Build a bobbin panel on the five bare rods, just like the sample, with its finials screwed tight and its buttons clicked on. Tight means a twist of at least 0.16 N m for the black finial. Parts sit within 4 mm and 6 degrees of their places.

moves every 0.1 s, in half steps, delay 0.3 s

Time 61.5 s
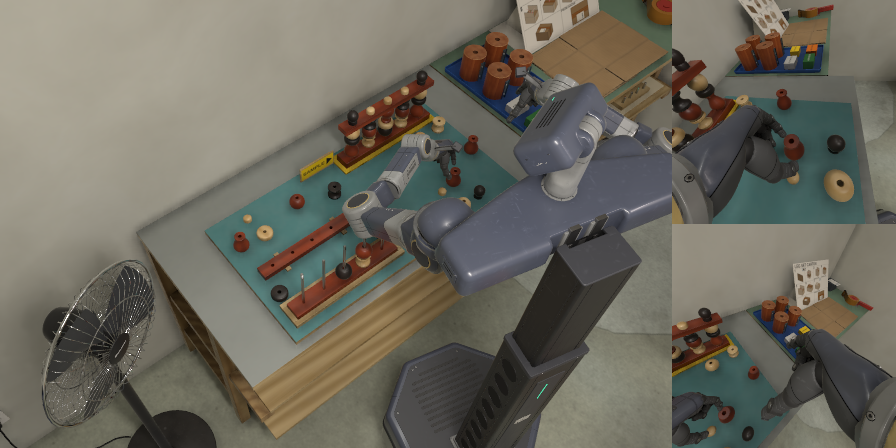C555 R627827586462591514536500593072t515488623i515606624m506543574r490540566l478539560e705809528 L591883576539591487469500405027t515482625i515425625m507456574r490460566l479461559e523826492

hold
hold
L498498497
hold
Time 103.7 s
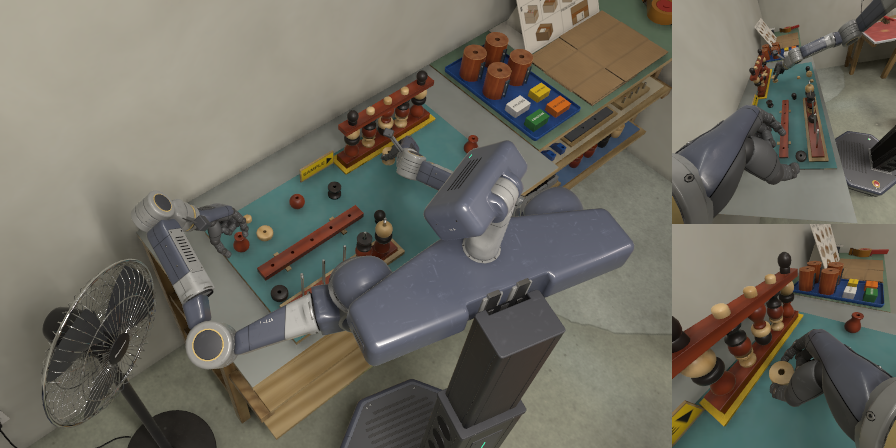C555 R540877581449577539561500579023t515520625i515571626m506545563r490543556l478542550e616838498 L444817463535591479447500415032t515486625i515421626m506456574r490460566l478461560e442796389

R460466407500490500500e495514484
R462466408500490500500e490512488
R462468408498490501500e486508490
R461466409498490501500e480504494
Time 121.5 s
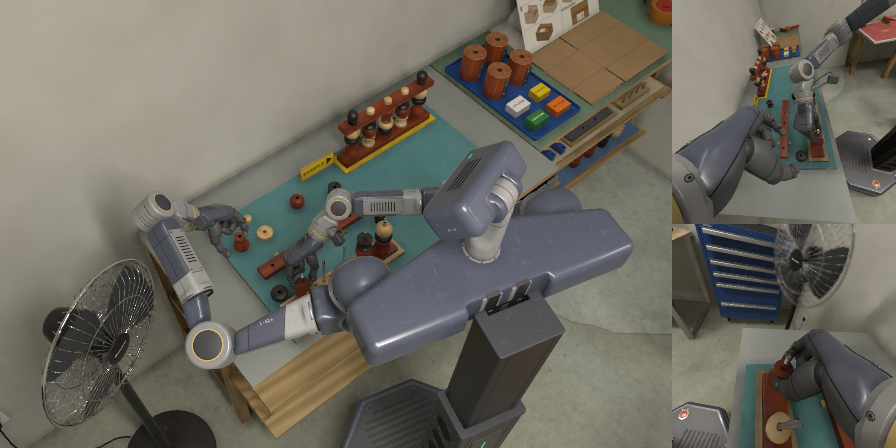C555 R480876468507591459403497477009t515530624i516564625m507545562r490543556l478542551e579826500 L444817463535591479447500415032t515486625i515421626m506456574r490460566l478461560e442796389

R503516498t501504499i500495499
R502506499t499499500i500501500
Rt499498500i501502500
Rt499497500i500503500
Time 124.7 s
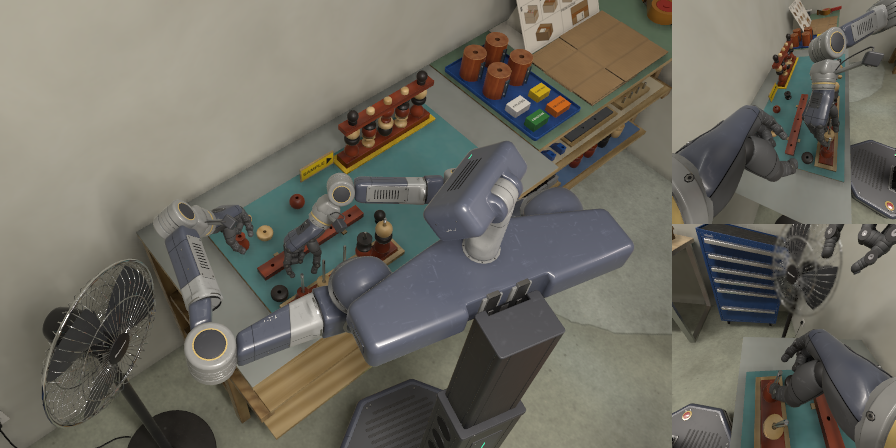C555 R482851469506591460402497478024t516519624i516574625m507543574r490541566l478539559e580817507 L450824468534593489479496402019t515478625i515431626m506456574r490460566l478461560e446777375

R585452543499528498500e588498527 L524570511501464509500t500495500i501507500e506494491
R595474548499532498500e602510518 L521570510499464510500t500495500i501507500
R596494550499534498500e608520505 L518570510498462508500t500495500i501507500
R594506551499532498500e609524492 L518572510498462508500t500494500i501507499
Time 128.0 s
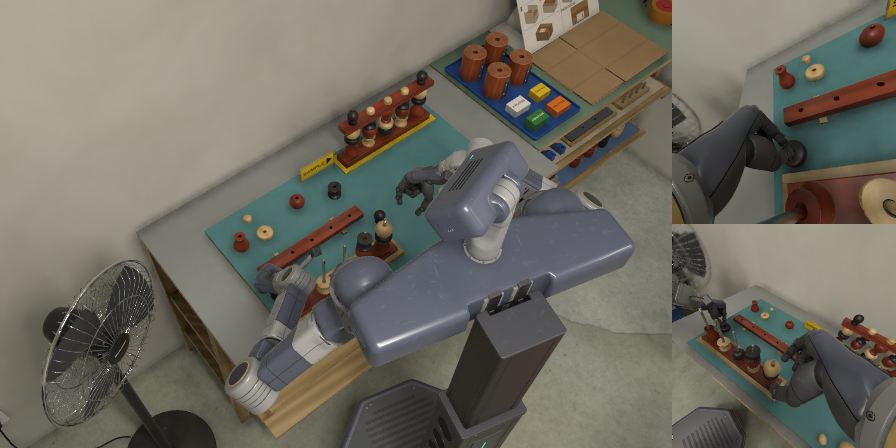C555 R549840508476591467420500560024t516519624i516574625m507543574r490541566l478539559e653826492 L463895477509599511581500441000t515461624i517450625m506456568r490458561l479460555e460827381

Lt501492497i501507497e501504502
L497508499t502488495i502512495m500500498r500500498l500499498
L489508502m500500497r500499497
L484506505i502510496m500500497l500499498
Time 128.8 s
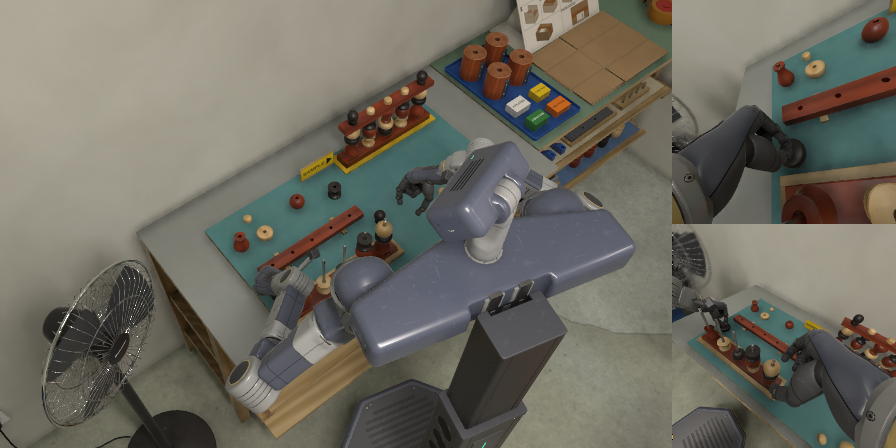C555 R549841508476591467420500560024t516519624i516574625m507543574r490541566l478539559e653826492 L460896479509599512580500441000t515460623i521452625m506456564r490457558l478459552e459827382

L483504504
L483504504t502487496
L485504502t501491498i498506498
L487504501t501492498i498505498m500501502r500501501l501501501
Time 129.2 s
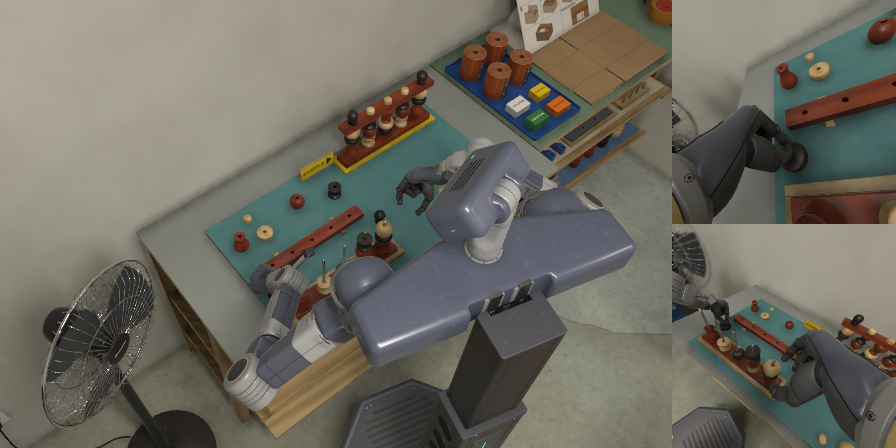C555 R550840508476591467420500560024t516519624i516574625m507543574r490541566l478539559e653826492 L457896480509599512580500441000t514460624i520452625m506455563r490457556l478458551e458826383

Lm500501503r500501502l501501502
Lt503490497i501507497
L498502497t503489497i502508497
Lt503488496i502509496
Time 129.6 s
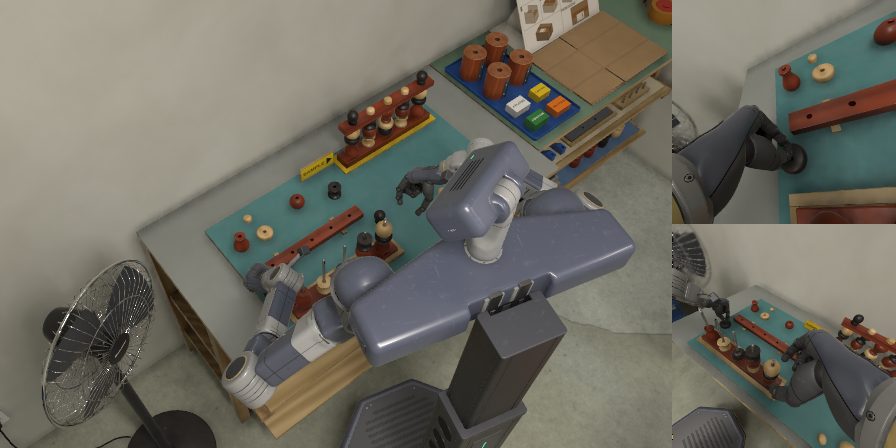C555 R549840508476591467420500560024t516519624i516574625m507543574r490541566l478539559e653826492 L455896481509599512580500441000t513461624i517451625m506456565r490458558l479459553e457825384

L499500498t503486496i502511496m500500499r500500499l500500499
L501498497t503486495i501512495m500499498
L502496499r499499498l500499498
Lt502489496i500510496
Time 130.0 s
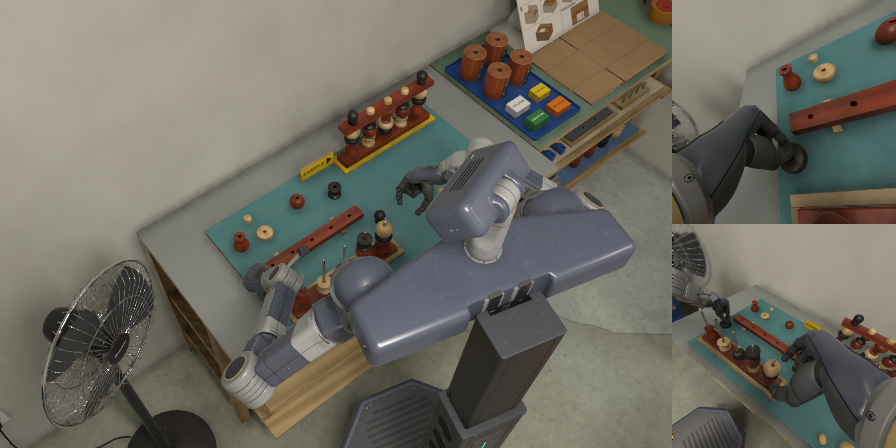C555 R549840508476591467420500560024t516519624i516574625m507543574r490541566l478539559e653826492 L455896480509599511581500441000t514459624i519451625m506456565r490458558l478459553e457825384

L502494499t503486495i502512495
L501494497m500500499
L501494497
Lt504489496i502509496
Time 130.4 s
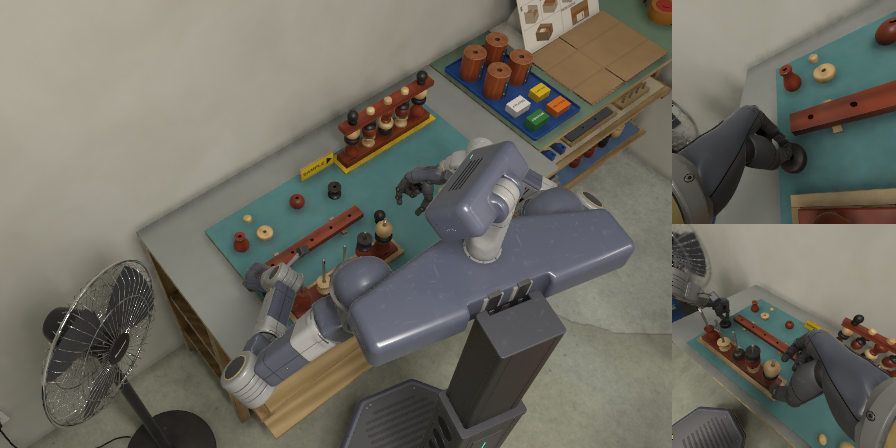C555 R549840508476591467420500560024t516519624i516574625m507543574r490541566l478539559e653826492 L455896480509599511581500441000t513459624i517451625m506455564r490457557l478458551e457825383

L502496499t503505500i500493501m500501504r500500502l501502502
Lt502524501i498473502m500500507r500501505l501502506
Lt502532500i498465500m500501510r500501506l501502507
L502498499r500501504
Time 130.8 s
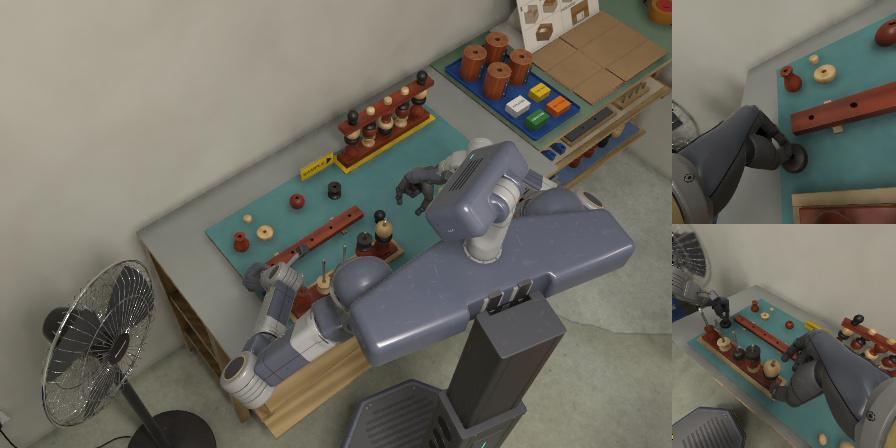C555 R549840508476591467420500560024t516519624i516574625m507543574r490541566l478539559e653826492 L455895480509599511581500441000t513460624i517449625m506455564r489457557l478459552e457825383

Lt500513499i499487498m500501504l500501502
Lr500500502l500500502
hold
Lr500500502
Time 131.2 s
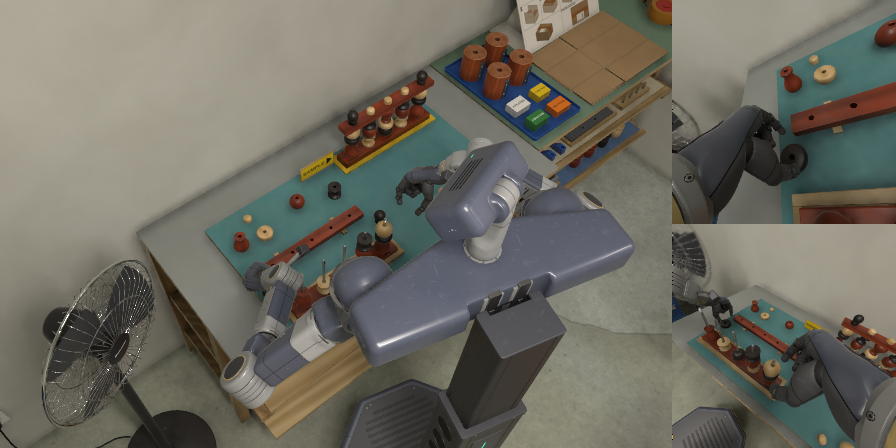C555 R549840508476591467420500560024t516519624i516574625m507543574r490541566l478539559e653826492 L455895480509599511581500441040t515490624i515415625m506456574r490459563l479461558e457825383

Lr500501501
hold
Lr500501501
L503498498
L503496498
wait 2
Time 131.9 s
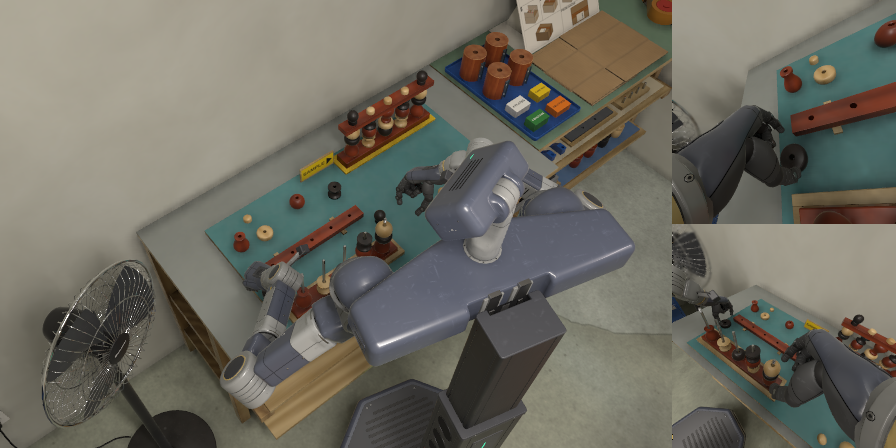C555 R549840508476591467420500560024t516519624i516574625m507543574r490541566l478539559e653826492 L455895480509599511581500441041t515492624i515414625m506457574r490460566l478461560e457825383

L501498497
L503496498
L503496498
hold
hold
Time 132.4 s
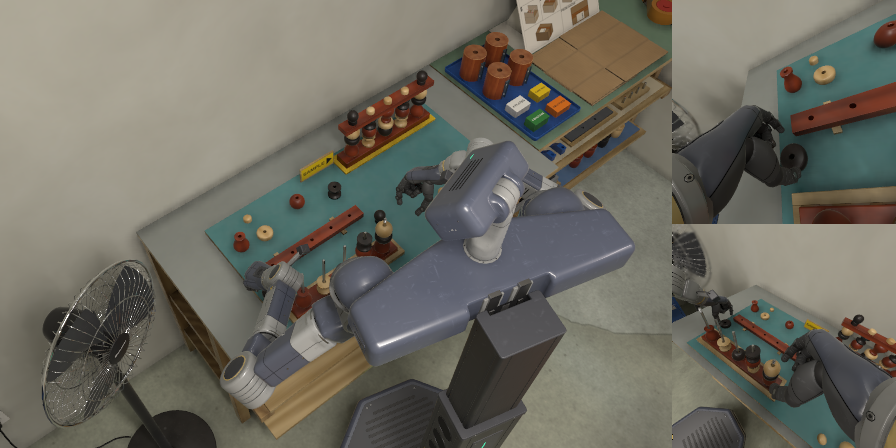C555 R549840508476591467420500560024t516519624i516574625m507543574r490541566l478539559e653826492 L455894480509599511581500441041t515492624i515414625m506457574r490460566l478461560e457825383

L502498499
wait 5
L499500498
hold
hold
L501498497
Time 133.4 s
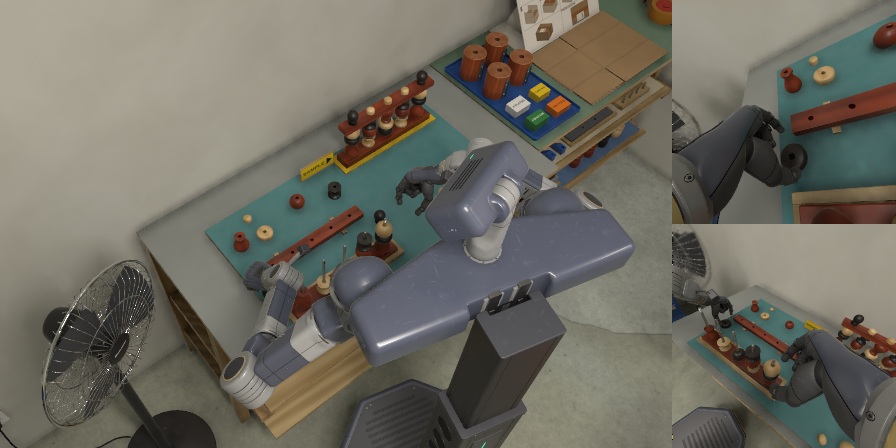C555 R549840508476591467420500560024t516519624i516574625m507543574r490541566l478539559e653826492 L455894480509599511581500441041t515492624i515414625m506457574r490460566l478461560e457825383

hold
L504504495
L506516491e503504498
L505526490t500495500i500506500e506508498
L505526492e507510500
L502518496t500495500i500506500
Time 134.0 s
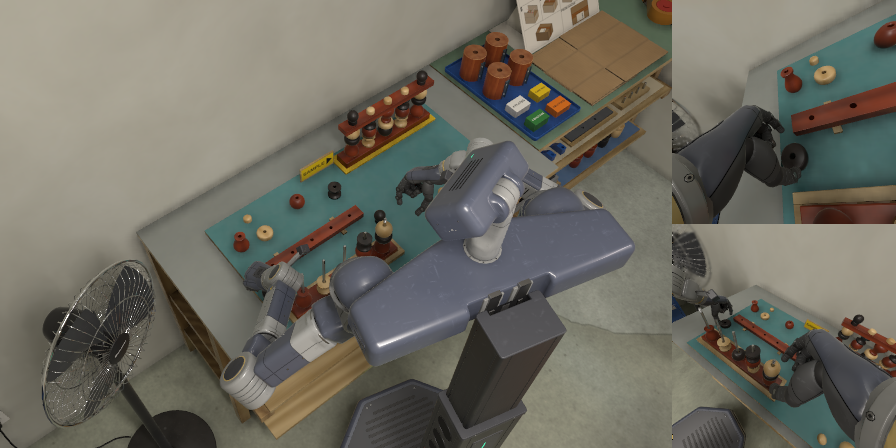C555 R549840508476591467420500560024t516519624i516574625m507543574r490541566l478539559e653826492 L456895480509599511581500441041t515492624i515414625m506457574r490460566l478461560e457825382

L502512496t500496500i500505500
L502504499t500496500i500505500
Li500505500
Lt500499500i500501500
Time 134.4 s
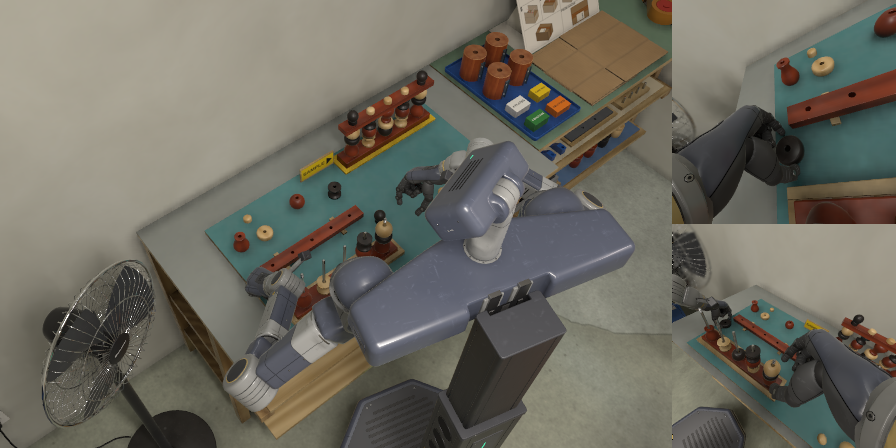C555 R549840508476591467420500560024t516519624i516574625m507543574r490541566l478539559e653826492 L456900478509599511581500441033t515487624i515421625m506457574r490460566l478461560e459827382

Lt501494500i501505500m500500499r500500499l500500499
Lt501489499i502510499m500500497r500500497l501500497
Lt501487498i502512498
Lm500500497r500500497l501499497
L502488499t501486498i501514498m500500497r500500497l501500497
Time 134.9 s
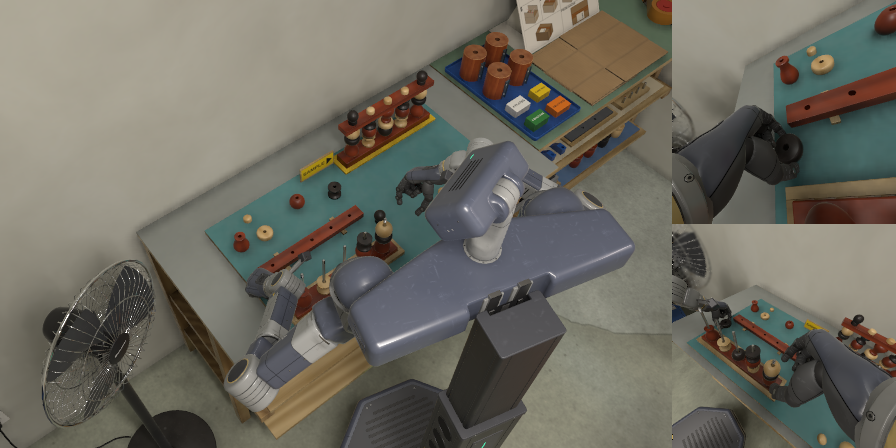C555 R549840508476591467420500560024t516519624i516574625m507543574r490541566l478539559e653826492 L456900479509599511581500441029t515484624i515424625m506457573r490460565l478461559e459827382

L502466499m500500497l500500498
L501438497m500500497r500500497l500500498
L501414497e475460495
L503400498m500500497r500499497l500499498e472454497
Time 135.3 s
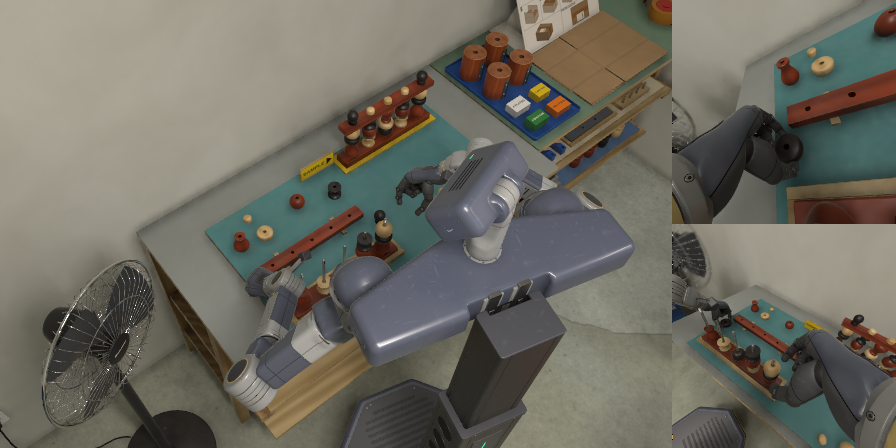C555 R549840508476591467420500560024t516519624i516574625m507543574r490541566l478539559e653826492 L456897479508599511581500441028t515484624i515425625m506457569r490460561l479461555e458825382

L506398498e474456500
L511398495500498500500m500500497r500499498l500499498e475458502
L516398492e479460504
L529404486500494500500e482470509
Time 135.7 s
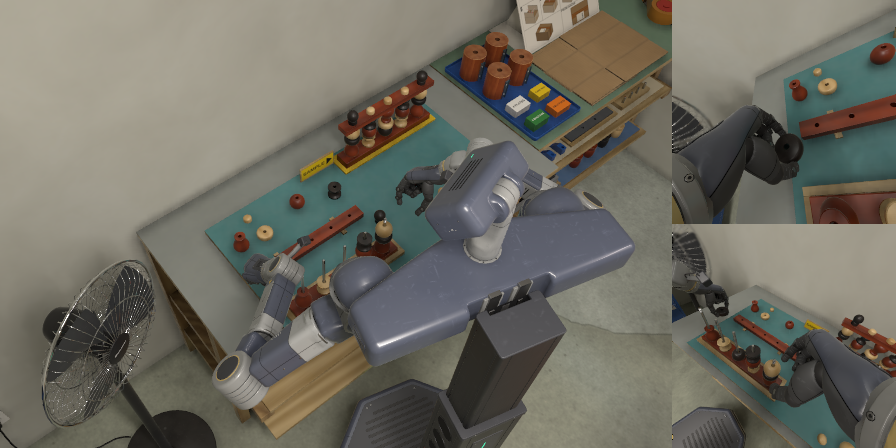C555 R549840508476591467420500560024t516519624i516574625m507543574r490541566l478539559e653826492 L457874478508599511581500441028t515484624i515425625m506457565r490459558l478459553e452816381

L549418476500490500500m500499499r500499499l500499499e487484518
L564438471500486500500e489500528
L576466466500484500500e494516542
L571488466500486500500
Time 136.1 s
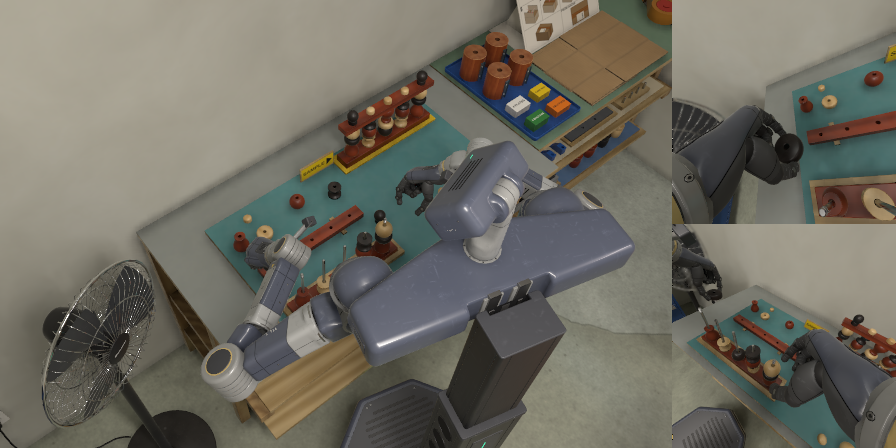C555 R549841508476591467420500560024t516519624i516574625m507543574r490541566l478539559e653826492 L463856475508599512583500445028t515484624i515425625m506456563r490459557l478459551e449810382

L553498475499488498500
L532502484499492498500
L518506491
L511506495500498500500
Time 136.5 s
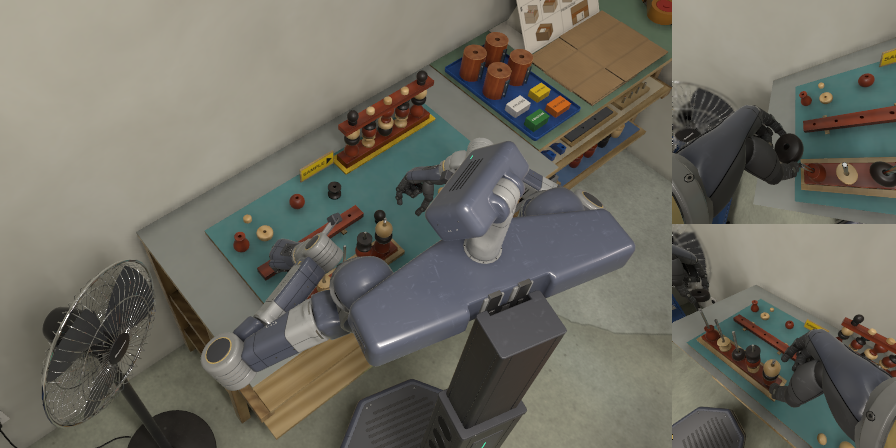C555 R549840508476591467420500560024t516519624i516574625m507543574r490541566l478539559e653826492 L478851469507599513589500455029t515484624i515425625m506456563r490458556l478458551e448814390

L505502497
hold
hold
L502510496
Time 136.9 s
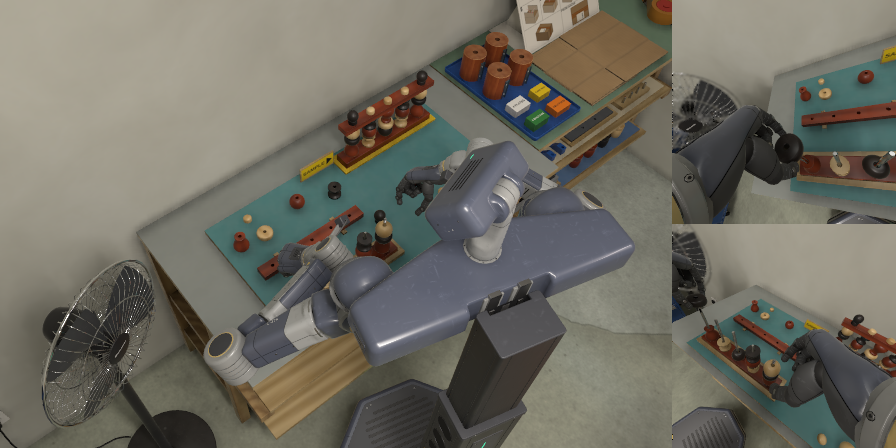C555 R549840508476591467420500560024t516519624i516574625m507543574r490541566l478539559e653826492 L480852468507599513590500456029t515484624i515425625m506456563r490458556l478458551e449816392

L504520495
L504522495
L502524496
L502542499e501500490
L500560500
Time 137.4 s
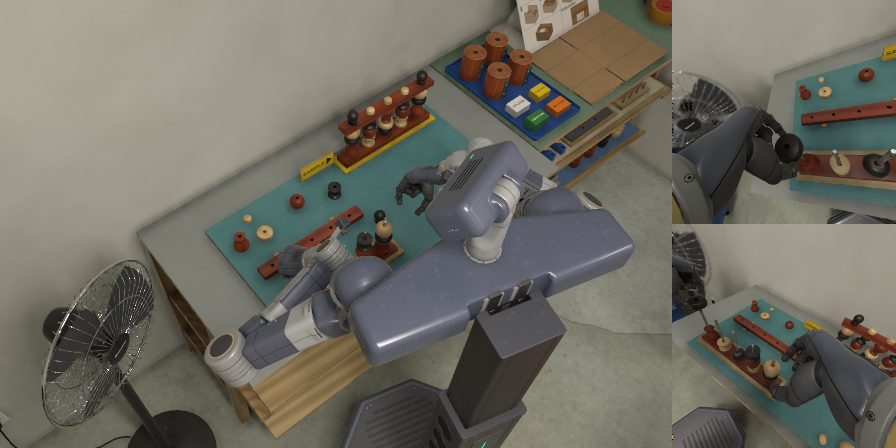C555 R549840508476591467420500560024t516519624i516574625m507543574r490541566l478539559e653826492 L480855467506599513590500456029t515484624i515425625m506456563r490458556l478458551e449817391

L499572498
L501574497
L503558498
L502538499t501490499i501510498r500499500
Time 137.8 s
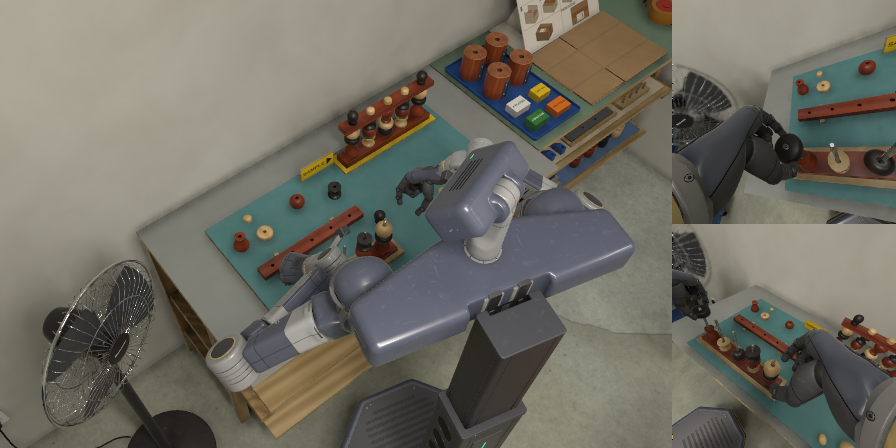C555 R549840508476591467420500560024t516519624i516574625m507543574r490541566l478539559e653826492 L480866467506599513590500456029t515484624i515425625m506456563r490458556l478458551e451818388

L501520497t500497500i500503500
L501508497t500501500i500499500r500501500
Lt500502500i500498500r500501500
Lt500503500i500497500
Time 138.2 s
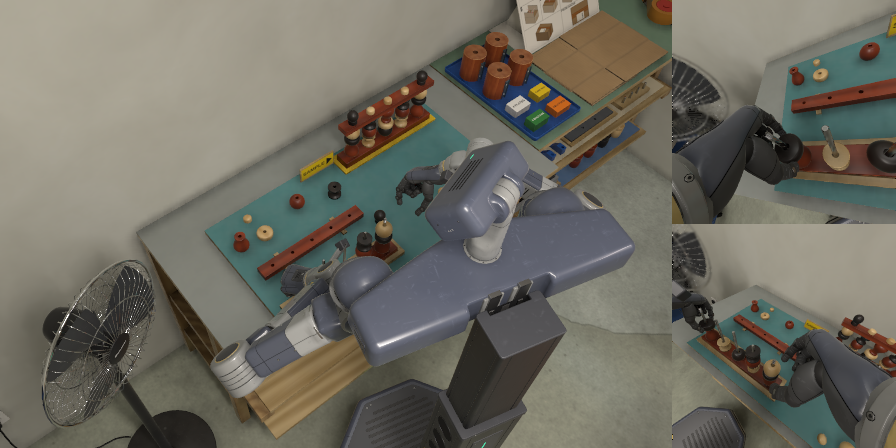C555 R549840508476591467420500560024t516519624i516574625m507543574r490541566l478539559e653826492 L480877467507599513590500456029t515484624i515425625m506456563r490458556l478458551e452820387

Lt500504500i500496500
Li500495500m500501505r500500503l501502504
Lm500500506r500501503l500501503
Rt499499500i499501500 Lm500499507r500501507l501502505
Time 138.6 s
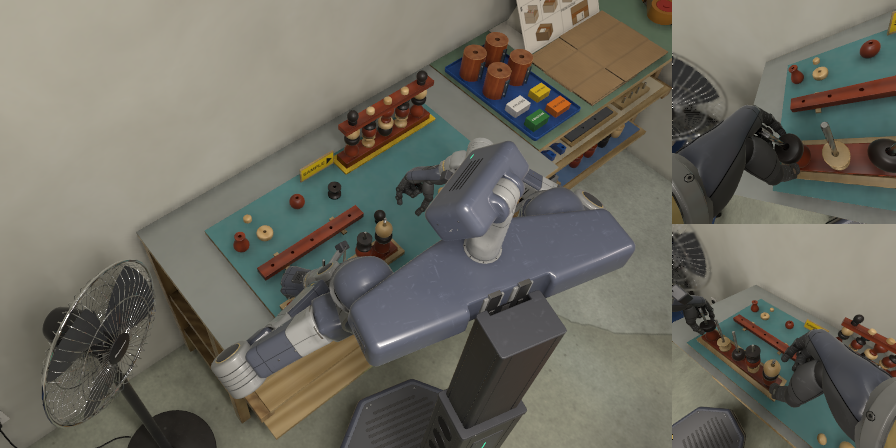C555 R549840508476591467420500560024t516519624i516574625m507543574r490541566l478539559e653826492 L480878467507599513590500456035t515488624i515421626m506456563r490458556l478458551e452820387

R512508507500498500500t499490500i499510500 L496488490m500500506l500500503e493486493
R527524520500496500500 L487472475m500501505l500500503e489466476
R541540535500494500500t500492500 L472452471502500499500r500500502l500500502e488448455
R556552547500492500500 L453436475506498498500r500500502e492434439
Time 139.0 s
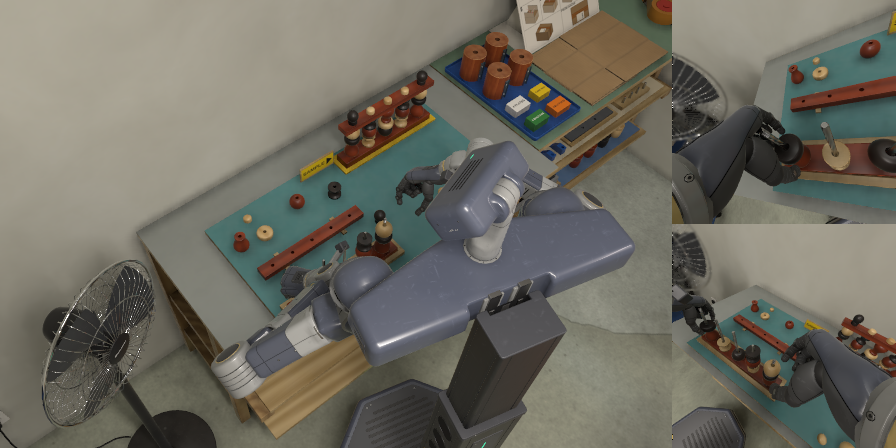C555 R551842510476591467419500559032t515514624i515580625m507543574r490541566l478539559e653826491 L479876466507599513590500456038t515490624i515417626m506456572r490460563l478460556e452819386

R564558556501490502500 L436430493510498496500l500500501
R565560558500490500500 L429434515511498495500l500500501
R564560559502490499500 L425442531511496495500t500499500
R564560559502490499500e504500495 L424448541513496494500r500500501l501501501
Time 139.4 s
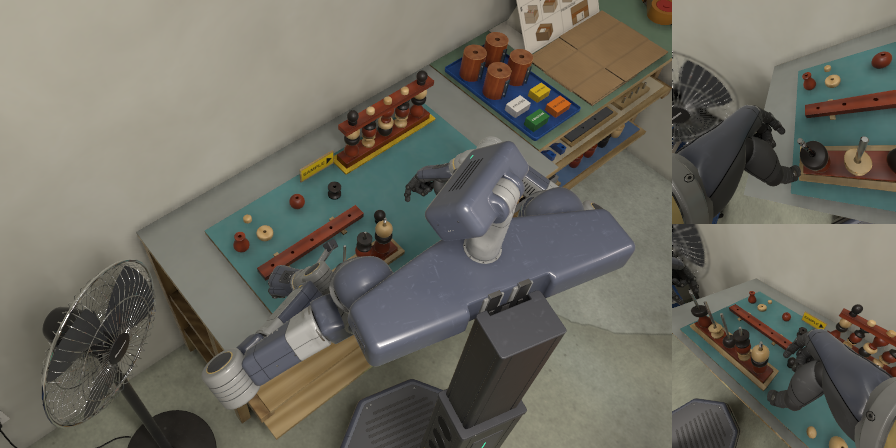C555 R562852519477591466416500554039t515509624i515584625m507543574r490541566l478539559e658829483 L469864463508598517590500457038t515490624i515417626m506457574r490460565l478460558e450805374

R564562559502490499500e500496504 L425450546513496494500
R565560558502490499500 L426452547513494494500
R564560556502490499500 L429454548514494496500e487480518
R564560556502490499500 L430456547514496496500e487478520
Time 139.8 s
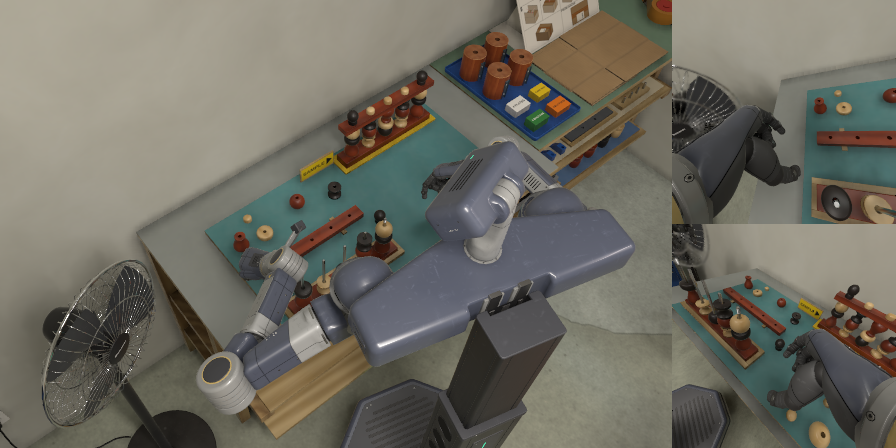C555 R576866533480591464412500548040t515509624i515584625m507543574r490541566l478539559e659830481 L452852472512596526591500459037t515489624i515417626m506457574r490460566l479461559e449796371

R563560557500490500500 L440462540511496495500e487484518
R561558554500490500500 L456470531510498496500e491492513
R549548543502492499500 L473482517506498498500
R534534528 L490492504
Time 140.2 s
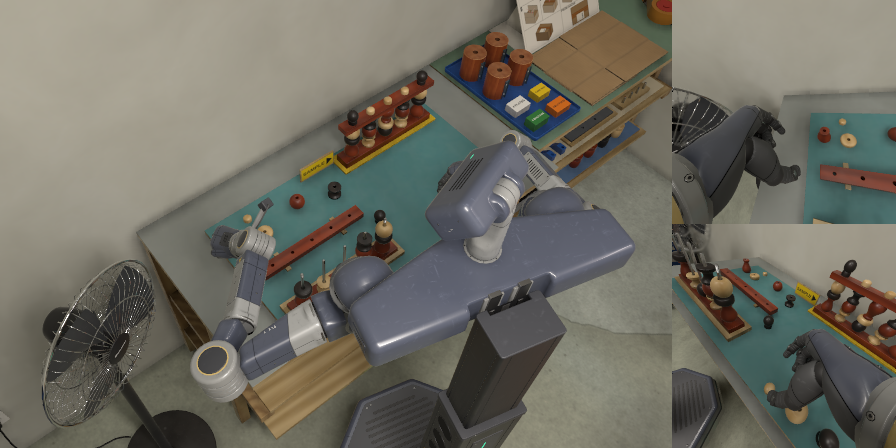C555 R590880546483591462409500541040t515509624i515584625m507543574r490541566l478539559e655829487 L437843482515593535593499462037t515489624i515417626m506457574r490460566l479461559e446792376

R521522515502498499500
R512512507
R506506501
hold
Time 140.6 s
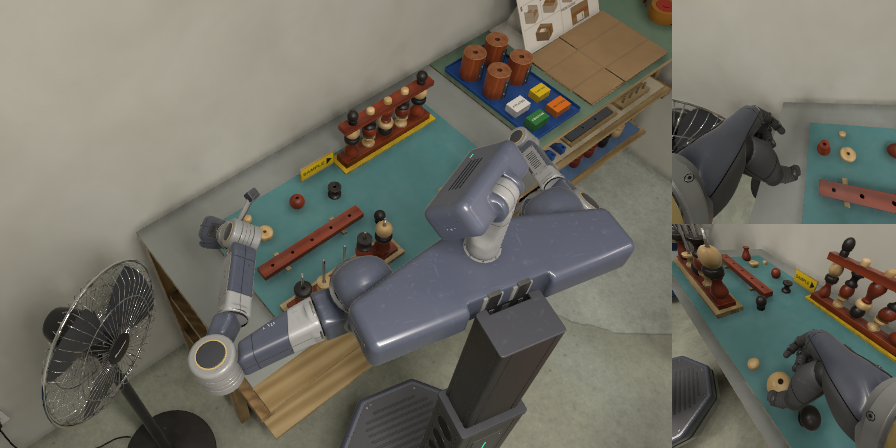C555 R598889553485591462407500537040t515509624i515584625m507543574r490541566l478539559e651827493 L434840485515591537593500463037t515489624i515417626m506457574r490460566l479461559e446791377

hold
R502502499
R502520499
R499538498500498500500t500505500i500495500
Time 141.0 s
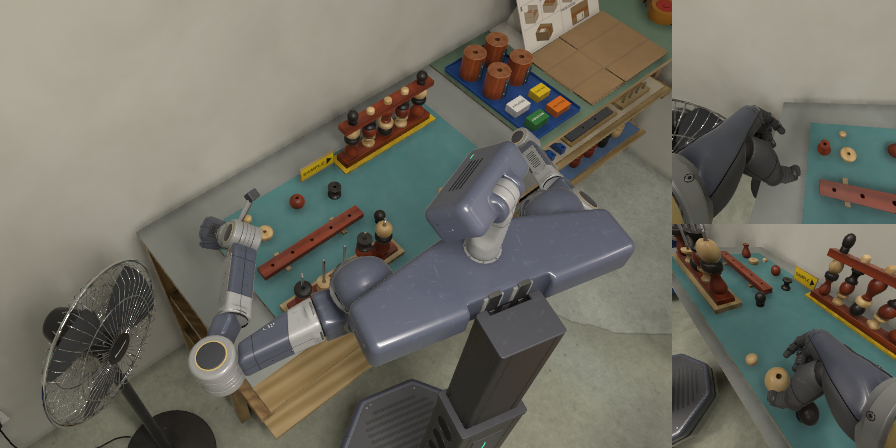C555 R598889553485591462407500537040t515509624i515584625m507543574r490541566l478539559e650827494 L434840485515591538593500463037t515489624i515417626m506457574r490460566l479461559e446791377

R499540498t500506500
R501530497i500495500
R501518497t500504500i500495500
R502508499t500503500i500495500
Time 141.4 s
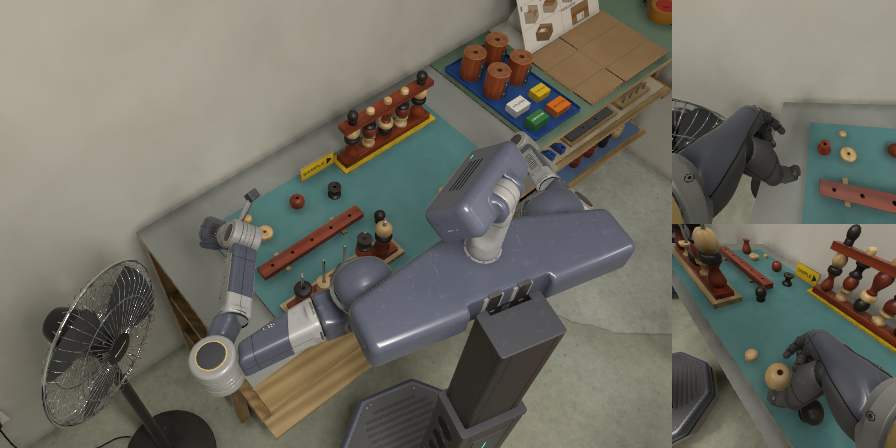C555 R598896554485591462407500536034t515513624i515580625m507543574r490541566l478539559e647829495 L434840485515591537593500463037t515489624i515417626m506457574r490460566l479461559e446791377

Rt500503500i500495500
Rt500504500i500498500
Ri501496500r500500499
Rt501508499i501491499m500500497r500500497l501500498
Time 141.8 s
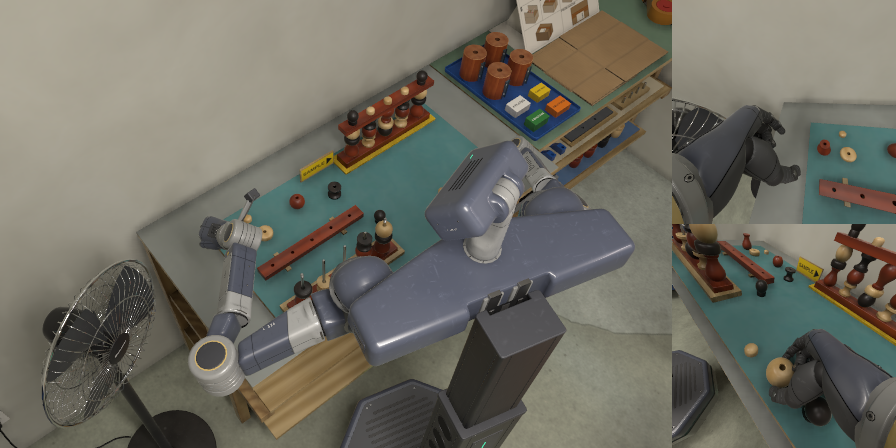C555 R598899554485591462407500536028t515516624i514575625m507543574r490541566l478539559e645829495 L434840485515591538593500463037t515489624i515417626m506457574r490460566l479461559e446791377

Rt501512498i502487498
Rt501512498m500500497r500500497l501501497
R501494497t501514498i501486497m500500497r500500497
R501472497i501486497m500500497r500500497l500500498e515490498
R497446495m500500497r500500497l500500498e526484495
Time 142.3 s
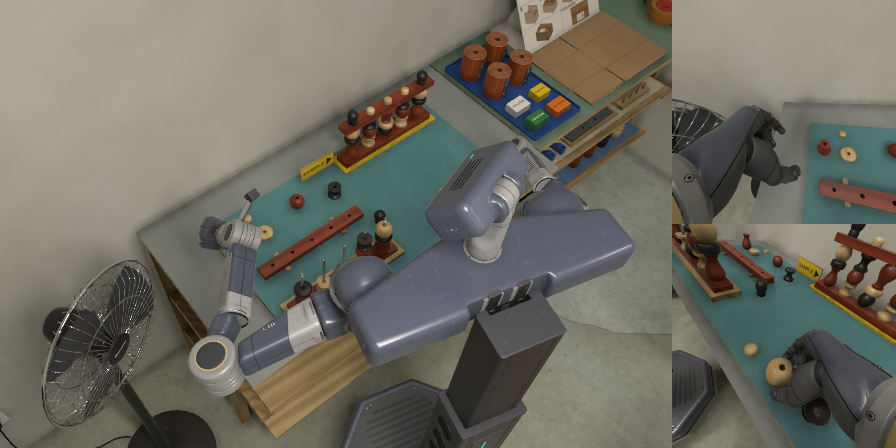C555 R598899554485591462407500536026t515517624i515574626m507543571r490541564l479540557e645829495 L434840485515591537593500463037t515489624i515417626m506457574r490460566l479461559e446791377

R483422485500496500500e530484491
R466410472500492500500m500500497r500501497l500501498e527486490
R449416461500490500500e520488494
R437426453500486500500m500500497r500501497l500501498e510490501
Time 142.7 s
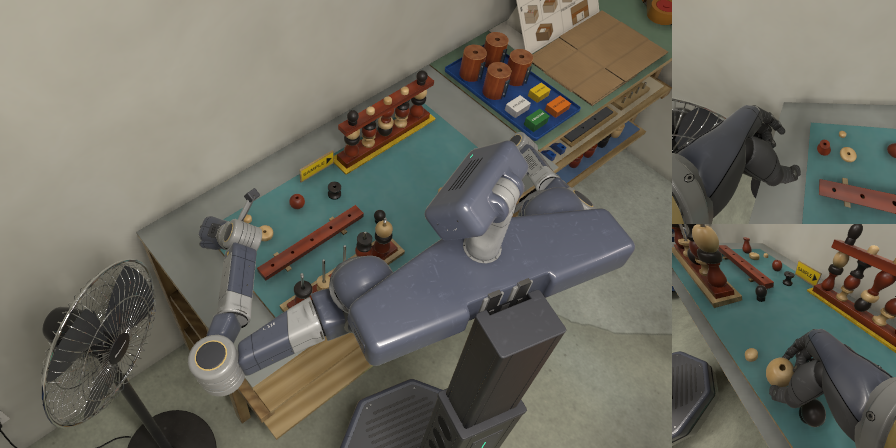C555 R597888552486591462406500535026t515517624i515574625m507543568r490540560l479540554e651827493 L434840485515591537593500463037t515489624i515417626m506457574r490460566l479461559e446791377

R427438445498484501500e500494507
R421446444498484501500e493494512
R420452442498484501500m500501499r499501499l500500499e485496517
R419456440498482501500e479494523
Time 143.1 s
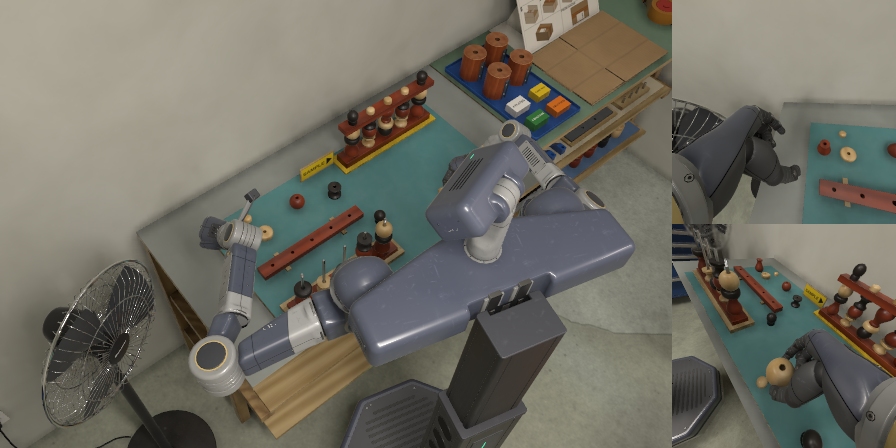C555 R583871542490592461403500525026t515517624i515574625m507543564r490542557l478541552e654825493 L434840485515591538593500463037t515489624i515417626m506457574r490460566l479461559e446791377

R419456440501482502500e475492528
R419456440501484502500e470490531
R419458440498482501500e462488536
R419458440498482501500e454486539
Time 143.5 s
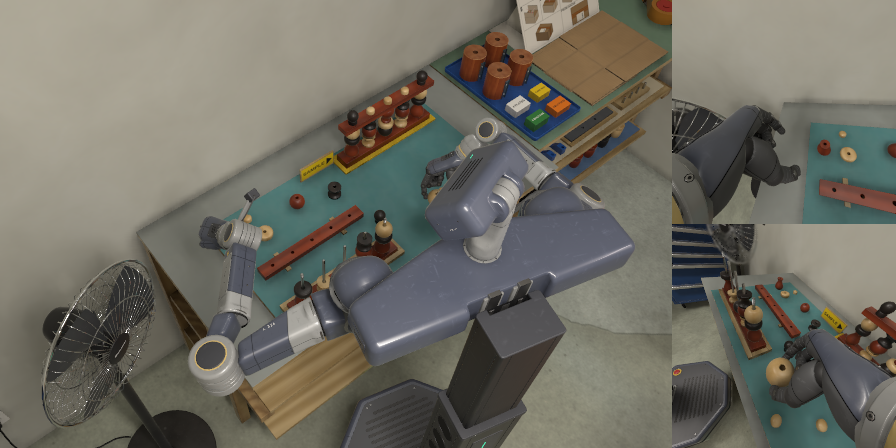C555 R565861530495592460401500512027t515517624i515574625m507544563r490542556l478541551e650823497 L434840485515591537593500463037t515489624i515417626m506457574r490460566l479461559e446791377

R419456440500484500500e449484540
R419456440501484502500e443480541
R419460440501482502500e435478539
R418462439500482500500e427478537
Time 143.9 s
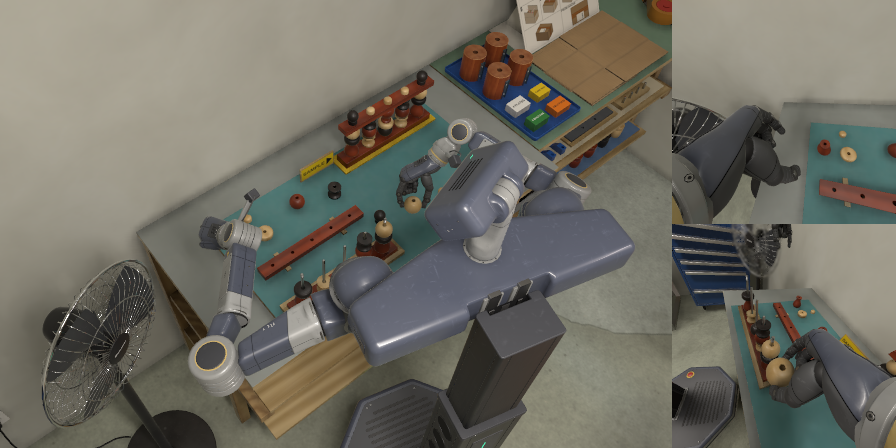C555 R549853518500591459400500500027t515517624i515574625m507544563r490542556l478541551e640820506 L434840485515591537593500463037t515489624i515417626m506457574r490460566l479461559e446791377

R418466439498484501500e419478533
R415472438498482501500e415478526
R415478438501482502500e406478520
R414484436501482502500e405482511
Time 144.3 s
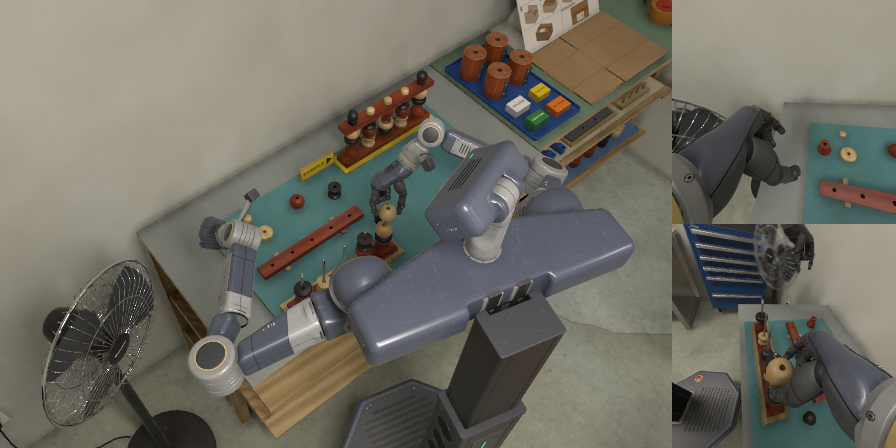C555 R528843503507591460401500485027t515517624i515574625m507544563r490542556l478541551e624814514 L434841485515591537593500463037t515489624i515417626m506457574r490460566l479461559e446791377

R414492436500482500500e401484501
R416502435498482501500e399488491
R416514435499484503500e401492483
R417524437501484502500e402494473
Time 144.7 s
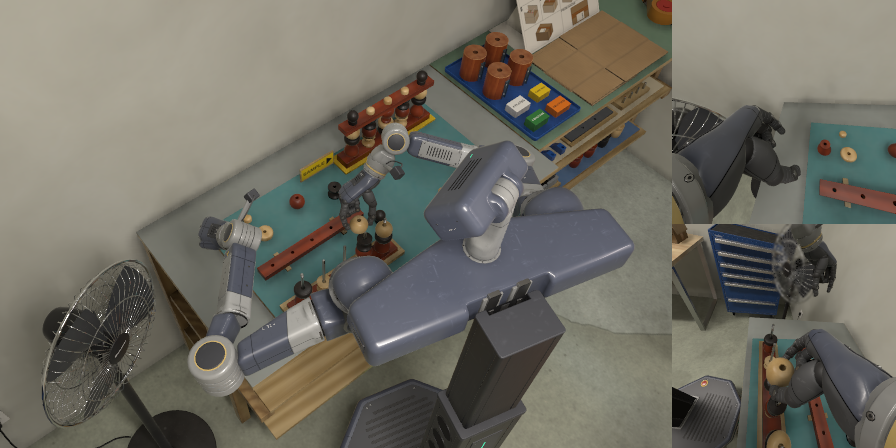C555 R511840491512591461404501472027t515517624i515574625m507544563r490542556l478541551e602810517 L433841485515591537593500463037t515489624i515417626m506457574r490460566l479461559e446791377

R421528439501484502500e403496463
R427528445501484502500e411496457
R447524458501488502500e431496463
R466516472501494502500
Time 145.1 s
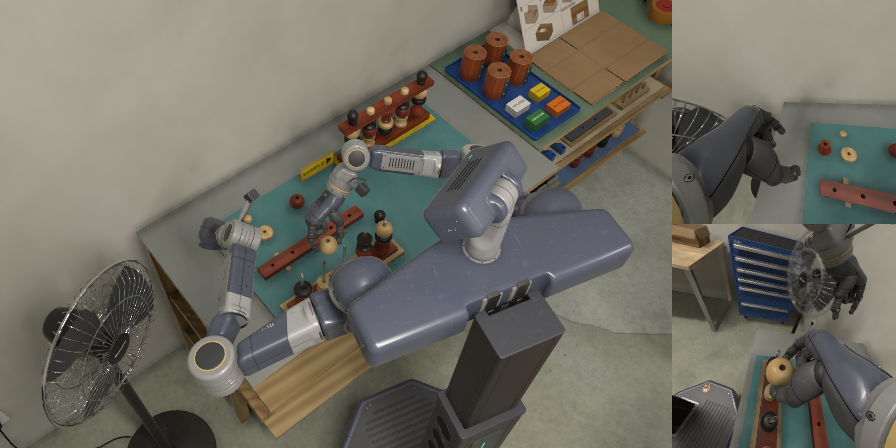C555 R489845475517591463409500458027t515517624i515574625m507544563r490542556l478541551e580808511 L433840485515591537593500463037t515489624i515417626m506457574r490460566l479461559e446791377

R483510485
R496508493498498501500
R502504499
R502500499501500502500
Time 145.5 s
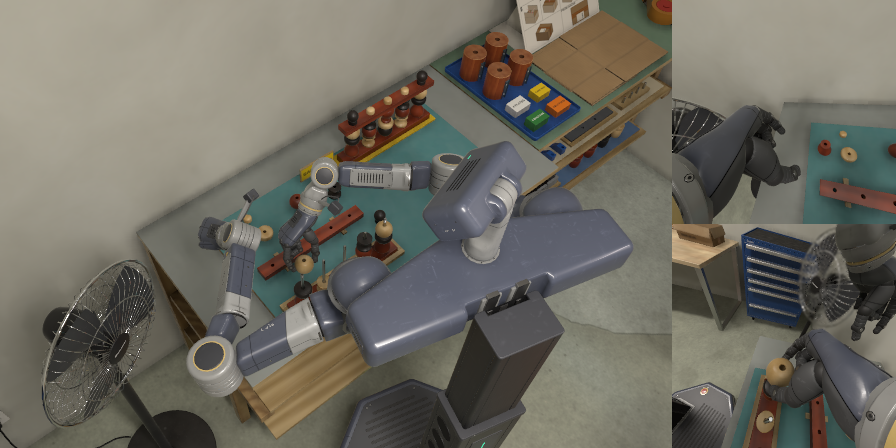C555 R480849468520591465412501453027t515517624i515574625m507544563r490542556l478541551e569807504 L433840485515591538593500463037t515489624i515417626m506457574r490460566l479461559e446791377

hold
hold
R503498498
hold
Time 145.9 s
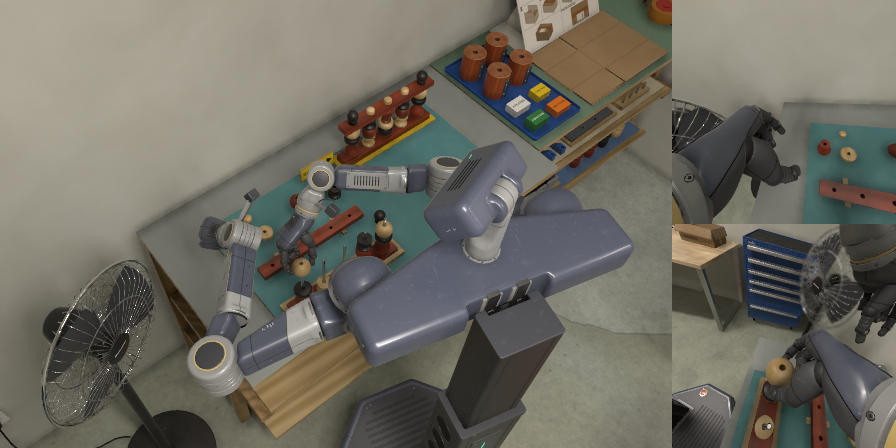C555 R479850468519592465412500452027t515517624i515574625m507544563r490542556l478541551e569808504 L433840485515591537593500463037t515489624i515417626m506457574r490460566l479461559e446791377

R506498498
hold
hold
R503498498
hold
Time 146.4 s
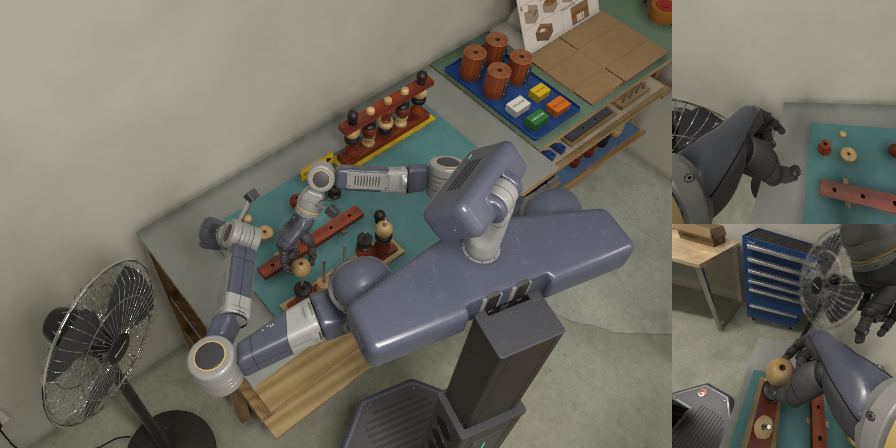C555 R480850468519592465412500452027t515517624i515574625m507544563r490542556l478541551e569808504 L433840485515591538593500463037t515489624i515417626m506457574r490460566l479461559e446791377

hold
R503508498499500498500
R504516500
R503518498
R502520499
R502530499
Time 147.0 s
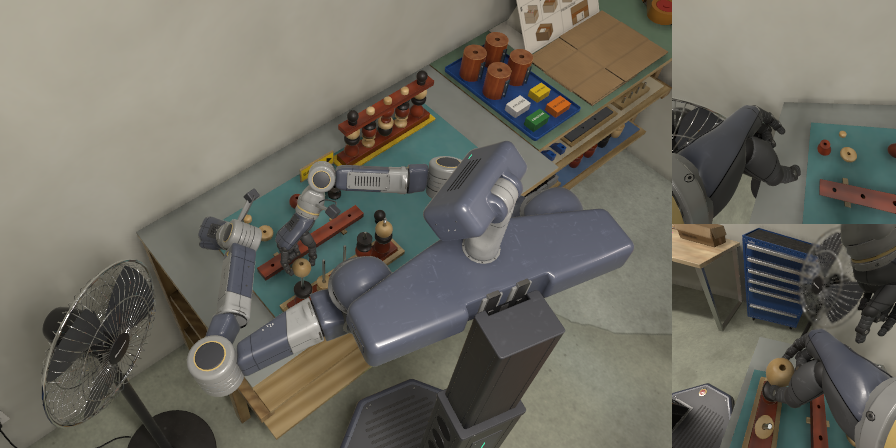C555 R480851468520591464412500452027t515517624i515574625m507544563r490542556l478541551e569809504 L433840485515591538593500463037t515489624i515417626m506457574r490460566l479461559e446791377

R504542500
R504554500
R503560498e496520486
R503550498e494514487
